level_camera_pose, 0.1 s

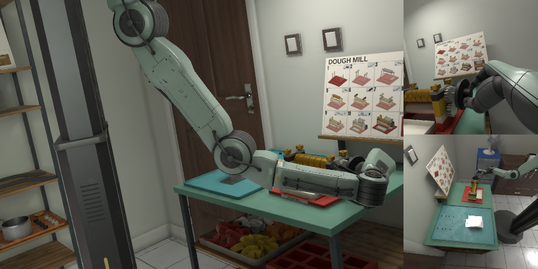R 413 438 1261, -10 48 87, 79 -49 36, 10, tips 19 36 148, 21 77 150, 8 54 76, -14 51 67. Base. Camera 1300, -3 20 98, 99 16 0
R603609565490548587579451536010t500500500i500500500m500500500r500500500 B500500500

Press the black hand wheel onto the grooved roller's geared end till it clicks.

R602609567491549587580451536000t505529490i505471489m500499501
